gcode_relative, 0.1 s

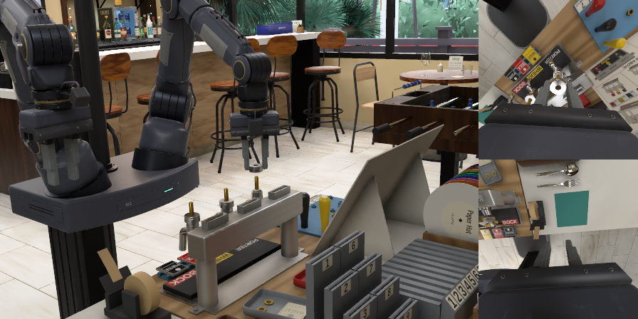R 430 -412 311, 0 0 -100, 0 -100 0, 30. L 476 69 225, 0 0 -100, 73 69 0, 31. Base. Camera 1292 -952 579, -63 74 -25, 77 64 -4

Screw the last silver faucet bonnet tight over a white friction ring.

T2 G91 G1 X-0.5 Y0.2 Z-7.5 A0.0 B0.0 C0.0 S0.0
